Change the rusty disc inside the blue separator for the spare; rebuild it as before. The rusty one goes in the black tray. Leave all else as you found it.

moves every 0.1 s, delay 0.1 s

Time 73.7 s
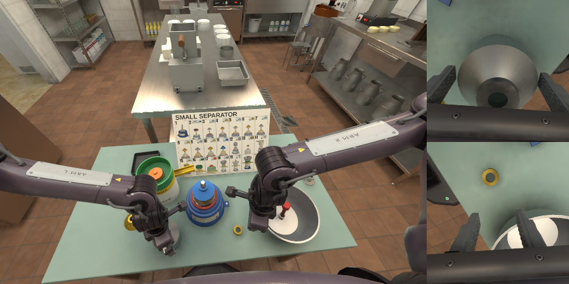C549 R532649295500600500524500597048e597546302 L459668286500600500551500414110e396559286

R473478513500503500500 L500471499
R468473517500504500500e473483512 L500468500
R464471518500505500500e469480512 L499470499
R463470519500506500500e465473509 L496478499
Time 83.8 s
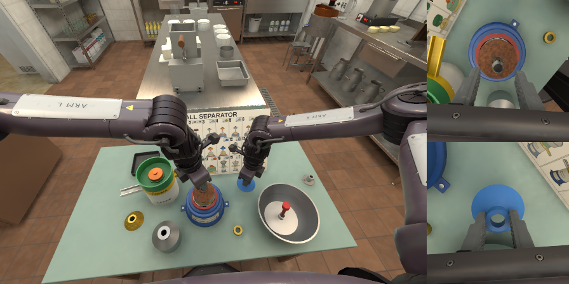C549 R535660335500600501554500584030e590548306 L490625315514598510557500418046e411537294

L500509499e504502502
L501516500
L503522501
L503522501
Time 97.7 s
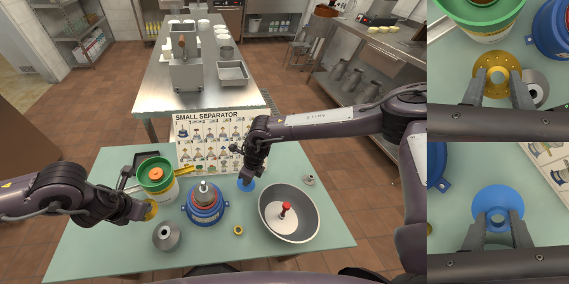C549 R536660335500600500554500584030e590548307 L449636301512594533594500466031e374553253

L545465505500519500500
L547468508500518500500
L547471512500518500500
L548475515500519500500e533482540
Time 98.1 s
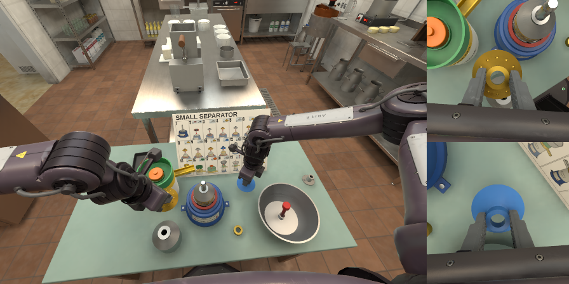C549 R536660335500600500554500584030e590548307 L469622305520594528580501441031e384546273

L548479517500518500500e534483536
L545487519500517499500e532491530
L540495520500515499500
L527503515500511499500
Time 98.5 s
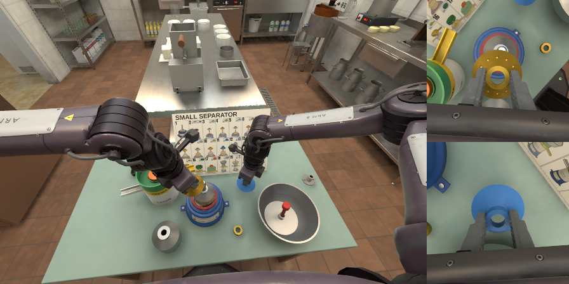C549 R535660335500600500554500584030e590548306 L487616313526594522564500423031e395541284

L513508508500507500500
L504506502501503500500
hold
hold
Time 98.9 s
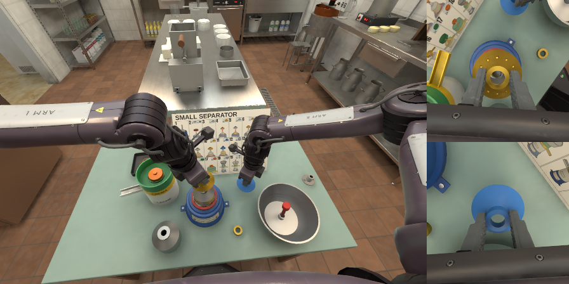C549 R535660335500600500554500584030e590548306 L493618316528594520557500418031e402542289

L499499499
hold
hold
L499500500
hold
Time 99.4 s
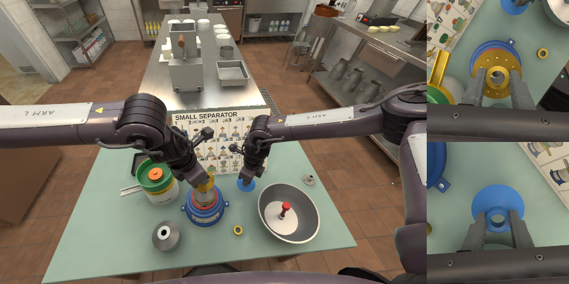C549 R535660335500600500554500584030e590548306 L492618316528594520557500418031e402542289

L499499500
hold
hold
hold
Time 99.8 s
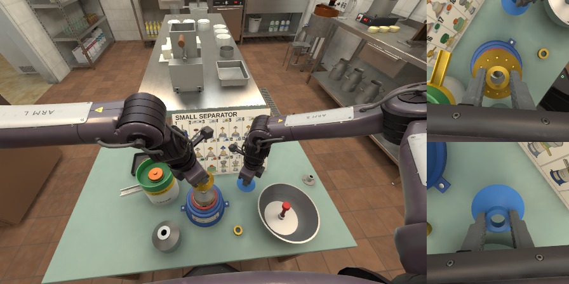C549 R535660335500600500554500584030e590548306 L492618317528594520557500418031e402542289

L500503498499500501500
L500508498498500502500
L500514499
L500519499
L500521499
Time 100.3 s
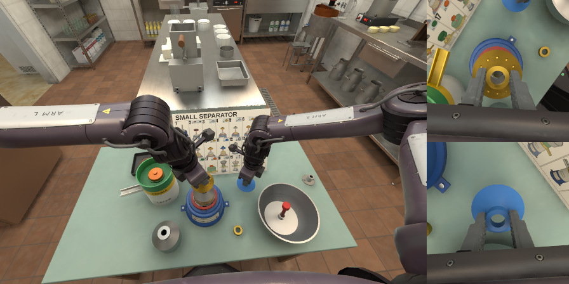C549 R535660335500600500554500584030e590548306 L492623317526595518557500418031e403545291

L500520498
L500520498
L500519499e504508503
L499516499
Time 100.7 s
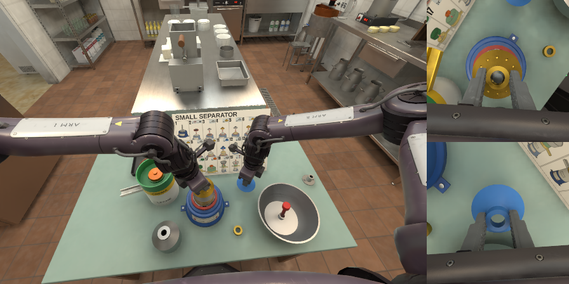C549 R535660335500600500554500584030e590548306 L493632316526595518557500418031e404549292

L500512499
L499508499
L500505499500500500515
hold
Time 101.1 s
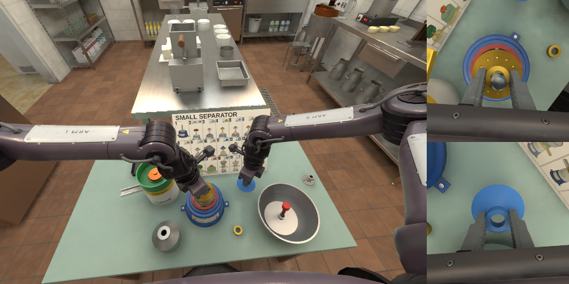C549 R535660335500600500554500584030e590548306 L492638317526595518557500418031e404552292

hold
hold
hold
hold
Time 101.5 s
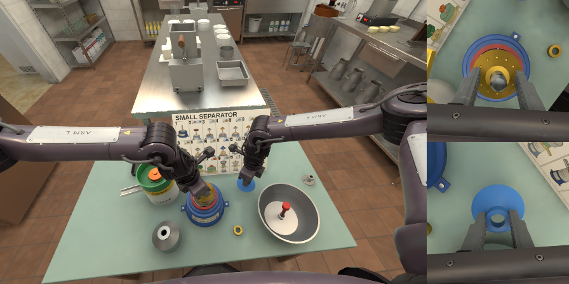C549 R535660335500600500554500584030e590548306 L492638316526595518557500418046e404552292

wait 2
R498493498 L498493498
R494484497 L496485496
R489472494 L493476494
R484462492500499500500e495481500 L490470493500500500540
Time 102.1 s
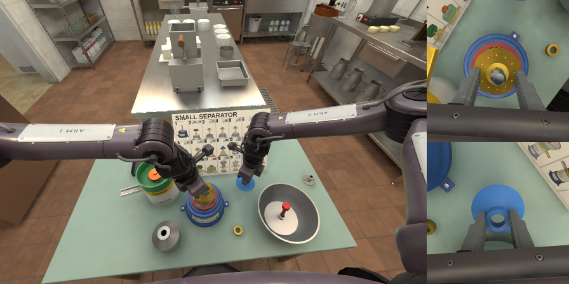C549 R533653334500600500554500584030e590545306 L491632315526595518557500418046e402549290

R480454490500498500500e491476500 L489471490500501501540
R477452489499497500500 L486479487499501501540
R474453488499497499500 L479495481498501503540
R471454487500497499500 L471510474497501505540e486499487
